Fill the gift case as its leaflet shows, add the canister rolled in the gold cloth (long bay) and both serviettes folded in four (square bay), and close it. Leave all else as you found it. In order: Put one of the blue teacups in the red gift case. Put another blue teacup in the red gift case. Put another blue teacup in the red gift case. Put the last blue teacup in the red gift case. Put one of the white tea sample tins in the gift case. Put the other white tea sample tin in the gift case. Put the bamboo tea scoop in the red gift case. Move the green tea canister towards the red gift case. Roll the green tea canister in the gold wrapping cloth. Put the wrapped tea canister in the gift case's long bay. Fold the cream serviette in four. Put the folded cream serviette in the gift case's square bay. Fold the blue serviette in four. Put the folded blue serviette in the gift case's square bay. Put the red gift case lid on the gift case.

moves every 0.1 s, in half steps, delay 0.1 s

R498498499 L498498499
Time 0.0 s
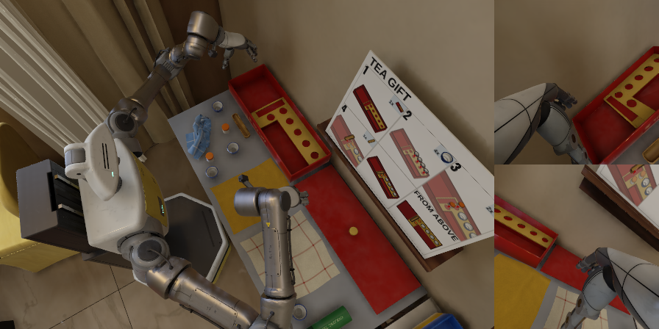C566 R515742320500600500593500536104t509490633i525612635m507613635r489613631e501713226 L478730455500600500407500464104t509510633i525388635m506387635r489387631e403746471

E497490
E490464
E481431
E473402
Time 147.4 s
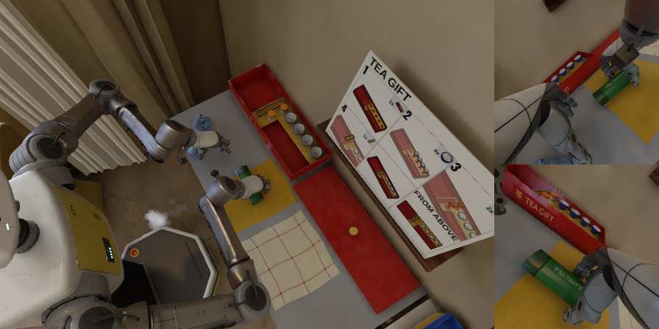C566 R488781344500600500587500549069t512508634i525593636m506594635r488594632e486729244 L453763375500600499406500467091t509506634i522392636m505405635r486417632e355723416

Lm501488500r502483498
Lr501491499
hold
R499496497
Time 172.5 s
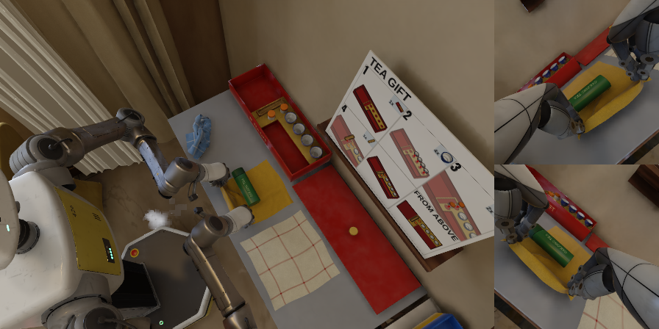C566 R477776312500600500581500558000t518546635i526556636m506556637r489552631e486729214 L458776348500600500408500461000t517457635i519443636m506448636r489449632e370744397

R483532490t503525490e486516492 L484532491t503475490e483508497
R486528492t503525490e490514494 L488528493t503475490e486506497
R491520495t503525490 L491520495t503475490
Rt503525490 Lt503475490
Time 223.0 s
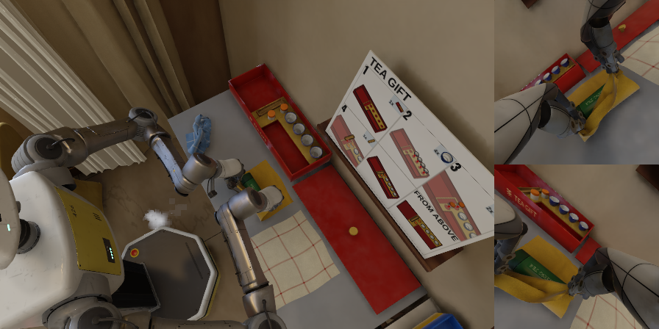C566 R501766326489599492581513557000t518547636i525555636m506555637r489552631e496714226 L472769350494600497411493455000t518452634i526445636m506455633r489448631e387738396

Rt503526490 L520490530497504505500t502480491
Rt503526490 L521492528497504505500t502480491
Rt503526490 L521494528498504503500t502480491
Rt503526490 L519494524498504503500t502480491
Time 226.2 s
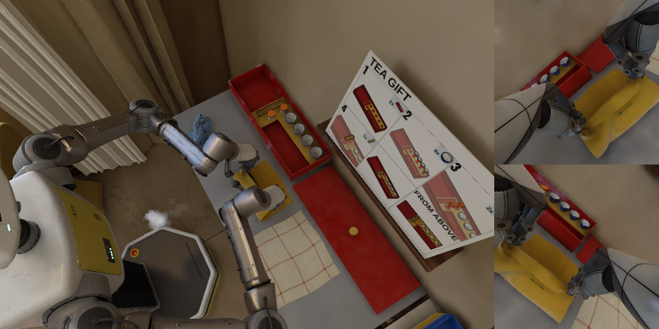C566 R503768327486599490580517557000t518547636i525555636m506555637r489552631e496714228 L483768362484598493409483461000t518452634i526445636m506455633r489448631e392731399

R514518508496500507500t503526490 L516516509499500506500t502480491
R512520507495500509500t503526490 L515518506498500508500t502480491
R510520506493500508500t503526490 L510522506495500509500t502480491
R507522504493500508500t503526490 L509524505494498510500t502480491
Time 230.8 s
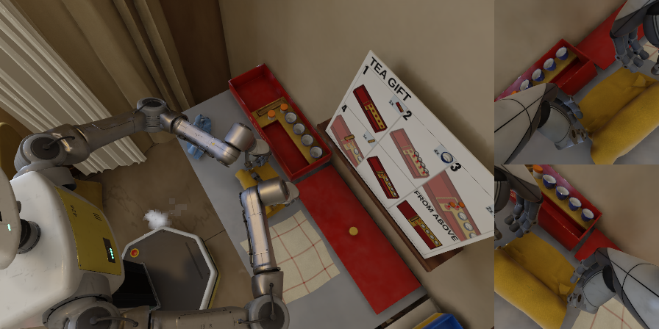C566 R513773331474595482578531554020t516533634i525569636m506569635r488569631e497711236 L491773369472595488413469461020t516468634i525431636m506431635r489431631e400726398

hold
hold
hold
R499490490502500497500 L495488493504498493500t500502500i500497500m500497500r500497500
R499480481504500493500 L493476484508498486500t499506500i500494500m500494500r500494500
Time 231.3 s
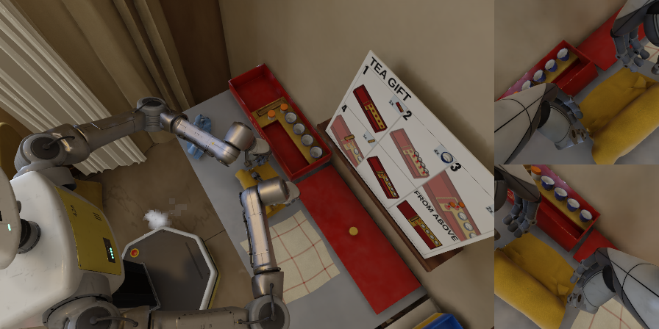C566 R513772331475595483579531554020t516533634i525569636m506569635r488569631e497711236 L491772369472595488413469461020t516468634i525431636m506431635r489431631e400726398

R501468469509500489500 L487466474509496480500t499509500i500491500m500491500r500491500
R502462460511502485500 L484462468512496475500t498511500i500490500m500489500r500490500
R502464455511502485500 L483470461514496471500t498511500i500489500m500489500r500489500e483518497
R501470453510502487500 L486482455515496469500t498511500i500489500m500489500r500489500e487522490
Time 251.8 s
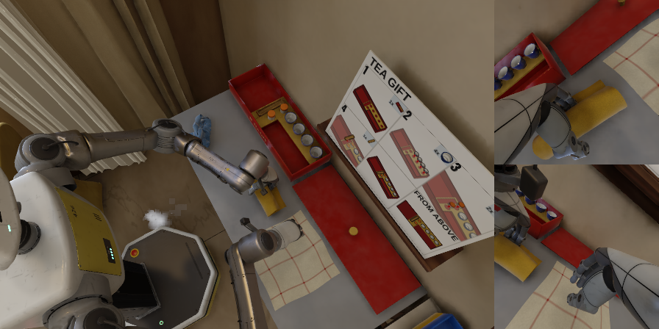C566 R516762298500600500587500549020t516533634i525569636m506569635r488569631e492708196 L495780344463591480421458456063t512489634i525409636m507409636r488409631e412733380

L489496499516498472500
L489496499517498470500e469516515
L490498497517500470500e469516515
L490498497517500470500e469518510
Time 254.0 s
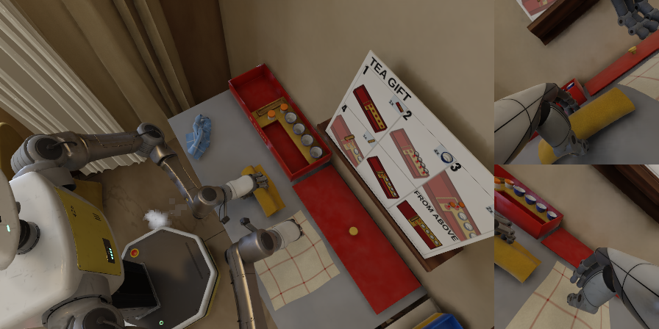C566 R516762298500600500587500549020t516533634i525569636m506569635r488569631e492708196 L493780344536591521421542455052t513483634i525414636m507415636r489415632e390747383

Lt500501500r500507500
Lt501493499i500505499m500504499r500506499
Lt502484498i499507498m500505498r500504499
Lt502479497i499509498m500505498r500504499
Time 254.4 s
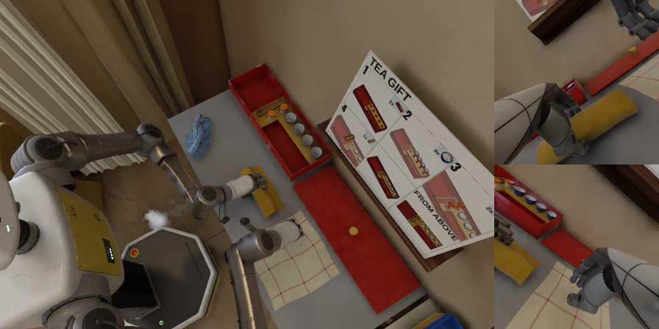C566 R516762298500600500587500549020t516533634i525569636m506569635r488569631e492708196 L493779344536591521421542455048t513486635i525421636m507421637r488422632e390747383

Lt502480497r500503499
Lt502480497
Lt502480497
Lt502480497r500503499
Lt502481497
Lt502481497
Lt502481497r500502500
Lt502481497
Lt502481497
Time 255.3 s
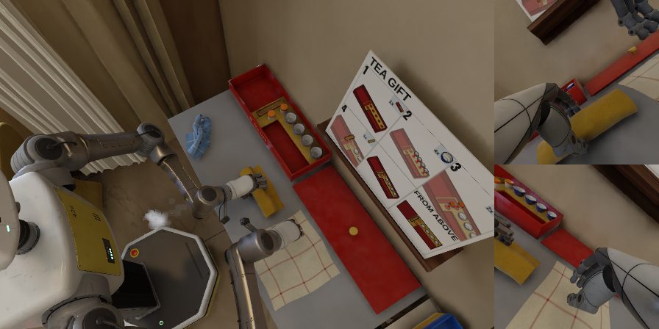C566 R516762298500600500587500549020t516533634i525569636m506569635r488569631e492708196 L493780344536591521421542455048t513484634i525420636m507420636r488421632e390747383

Lt502481497
Lt502481497r500503499
Lt502481497
Lt502481497
Lt502481497r500502500
L499500502499500502500t502481497
L503498504494500506500t502481497
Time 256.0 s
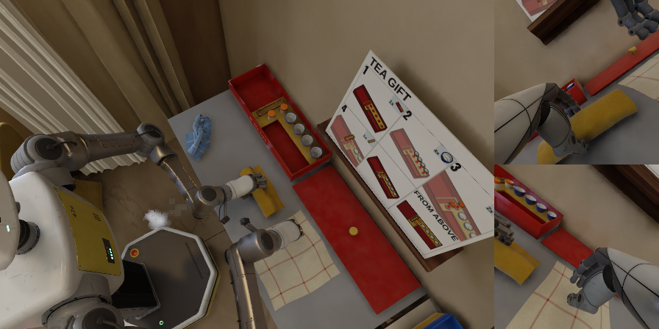C566 R516762298500600500587500549020t516533634i525569636m506569635r488569631e492708196 L493780344536591521421542455048t513484634i525420636m507420636r488421631e390747383

L506498506490500513500t502481497
L509498505488500521500t502481497
L509496505485500526500t502481497r500503499
L508496507485500526500t502481497e528478507
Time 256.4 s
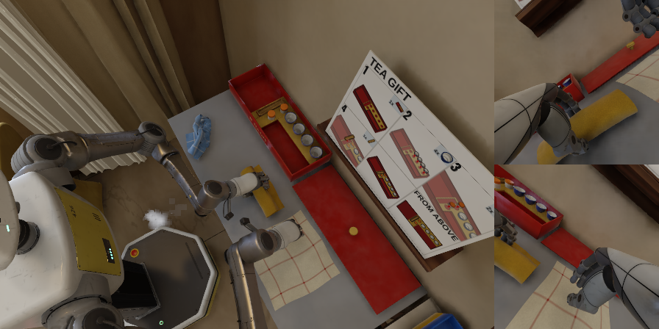C566 R516762298500600500587500549020t516533634i525569636m506569635r488569631e492708196 L494780344522597512416525452048t513484634i525420636m507420636r488421632e394744383

L506496506485500526500t502481497e528476507
L504496505485500526500t502481497r500502500e529478502
L505496503484500525500t502481497
L506498506485500526500t502481497
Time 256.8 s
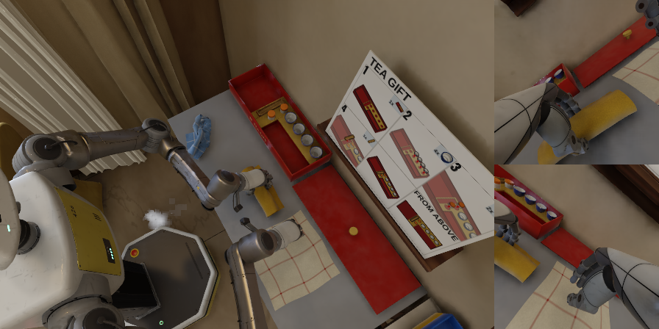C566 R516762298500600500587500549020t516533634i525569636m506569635r488569631e492708196 L495780345505600502413505451047t513484634i525420636m507420636r488421631e399740384

L506498506485500526500t502481497
L505498503485500526500t502481497
L504498505485500526500t502481497
L506500506485500526500t502481497
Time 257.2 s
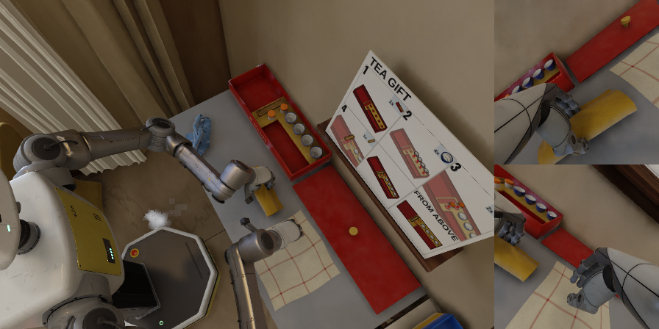C566 R516762298500600500587500549020t516533634i525569636m506569635r488569631e492708196 L496780345485598491414482452047t513484634i525420636m507420636r488421632e405736383

L506500506485500526500t502481497
L506500506485500526500t502481497
L504502505487500523500t502481497
L503502504488500516500t502481497e525480493
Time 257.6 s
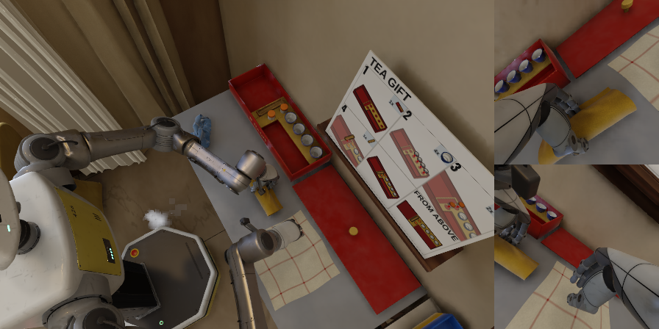C566 R516762298500600500587500549020t516533634i525569636m506569635r488569631e492708196 L497780346465592481420460455047t513484634i525420636m507420636r488421632e412732381

L499502502492500509500t502481497
Lt502481497
Lt502481497
Lt502481497
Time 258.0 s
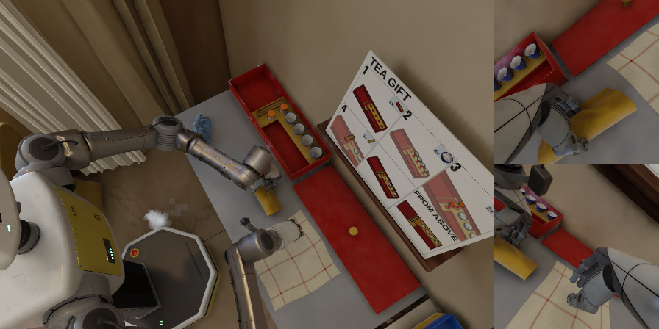C566 R516762298500600500587500549020t516533634i525569636m506569635r488569631e492708196 L498780346459588477423453457047t513484634i525420636m507420636r488421632e415729380

Lt502481497
Lt502481497
Lt502481497
Lt502481497
Lt502481497
Lt502481497
Lt502481497
Lt502481497
Lt502481497
Lt502481497
Lt502481497
Lt502481497
Lt502481497
L497498501t502481497
Lt502481497
Lt502481497
Lt502481497
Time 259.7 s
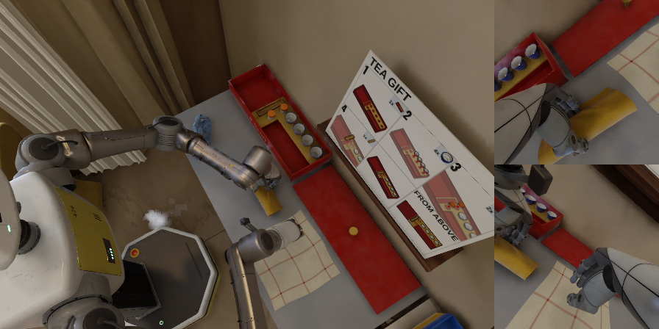C566 R516762298500600500587500549020t516533634i525569636m506569635r488569631e492708196 L498780346460588477423453457047t513484634i525421636m507420636r488421632e415729380

Lt502482497i499509498
Lt501488499i499503499m500501499r500498500
Lt500499500i500494500m500493500r500491500
Lt499506500i500489500m500489500r500488500
Lt499508500i500489500m499489500r500490500
Lm500494500
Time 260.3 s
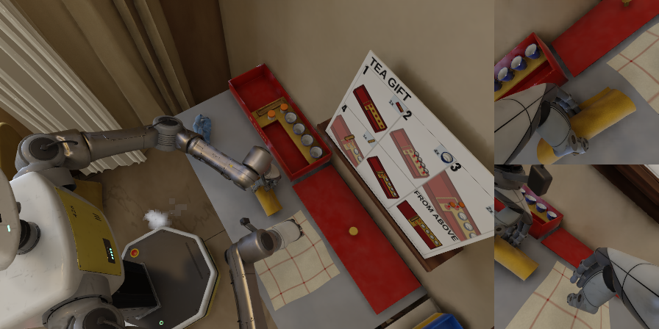C566 R516762298500600500587500549020t516533634i525569636m506569635r488569631e492708196 L498780346460588477423453457053t513484634i525415636m507414636r488413632e415729380

Lt500502500i500498500
hold
hold
hold
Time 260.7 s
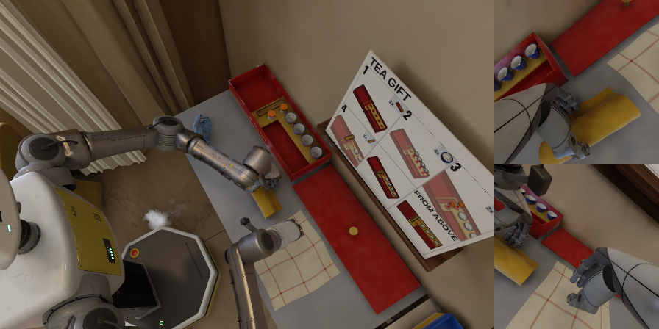C566 R516762298500600500587500549020t516533634i525569636m506569635r488569631e492708196 L498780346460588477423453457066t512490634i525408636m507408636r488408632e415729380

hold
hold
hold
hold
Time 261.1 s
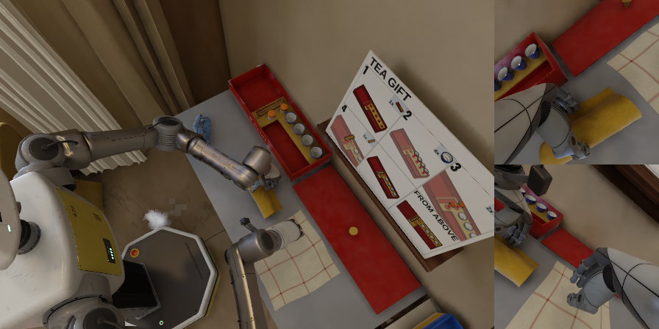C566 R516762298500600500587500549020t516533634i525569636m506569635r488569631e492708196 L498780346460588477423453457066t512490634i525408636m507408636r488408632e415729380

L496498500504500493500
L494500499510500487500
L490498497513500480500
L491496495515500474500
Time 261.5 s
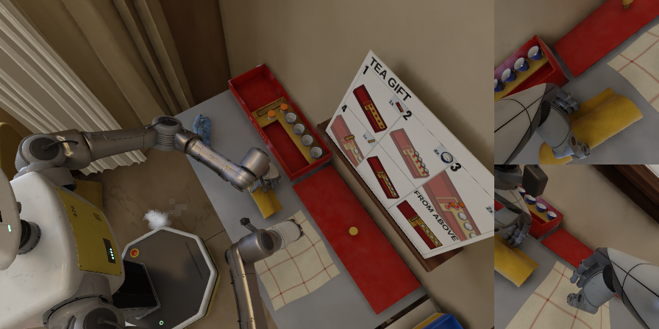C566 R516762298500600500587500549020t516533634i525569636m506569635r488569631e492708196 L497780346464591480421459455066t512490634i525408636m507408636r488408632e413730381

L491498495517500470500
L490500497518500469500
L490502497518500469500t501497500
L490502497518500469500
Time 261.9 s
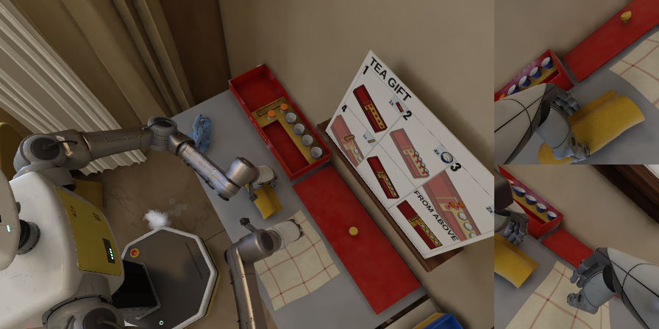C566 R516762298500600500587500549020t516533634i525569636m506569635r488569631e492708196 L497779345484598492414482452068t512492634i525408636m507408636r488408632e406735383

L491502495518500469500t501496500
L490504497517500470500e472518505
L490502497517500470500t501496500
L490502497518500469500
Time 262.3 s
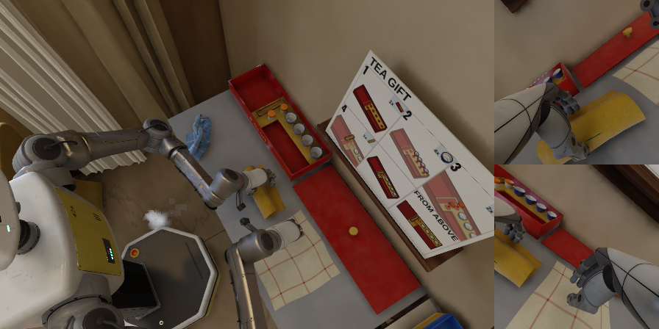C566 R516762298500600500587500549020t516533634i525569636m506569635r488569631e492708196 L496779345506600504413508451066t512490634i525409636m507408636r488408632e400740384

L491504495518502469500
L490506497517502470500
L492502498513500473500t500501500
L494502499509500480500t500502500m500501499
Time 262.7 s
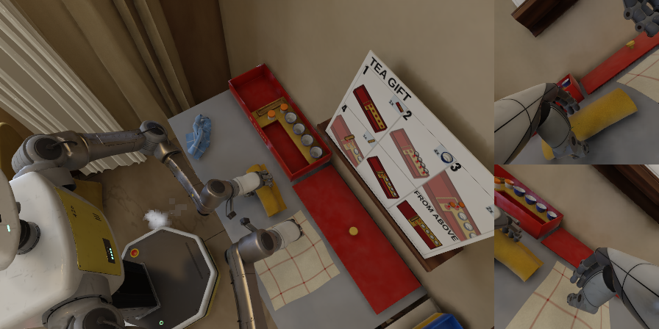C566 R516762298500600500587500549020t516533634i525569636m506569635r488569631e492708196 L496780345528594517417533454063t512488634i525408636m507407636r488408632e394744384

hold
hold
Lt500501500
hold
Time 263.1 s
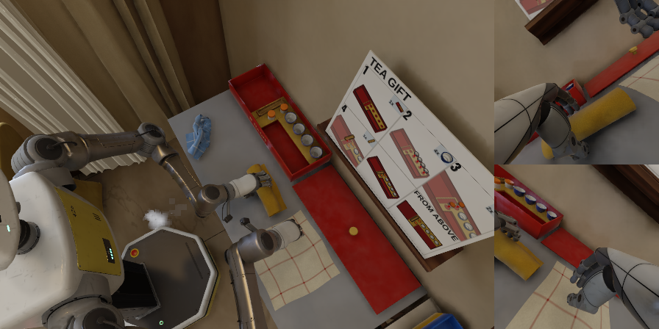C566 R516762298500600500587500549020t516533634i525569636m506569635r488569631e492708196 L496780345537591520421542456064t512489634i525409636m507409635r488408632e392746383

hold
Lt501497500i500502500m500503500r500503500
Lt501493500i500506500m500506500r500506500
Lt502490500i500509500m500509500r500509500
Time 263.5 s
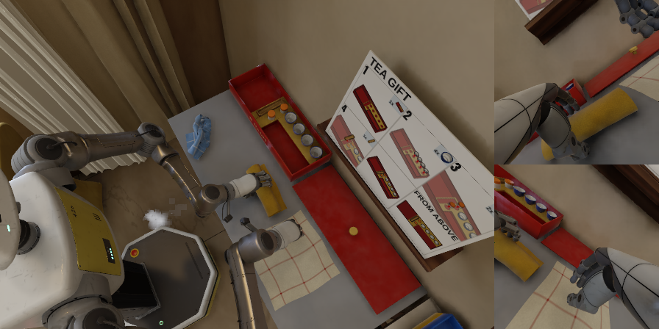C566 R516762298500600500587500549020t516533634i525569636m506569635r488569631e492708196 L496780345536591520421542456064t512489634i525409636m507409635r488409632e391746383

Lt502489500i500511500m500511500r500511500
Lt502490500i500511499m500512500r500511500
Lt501491500i500512499m500508500r500511500
Lt500497499i500503499m500501499r500505499
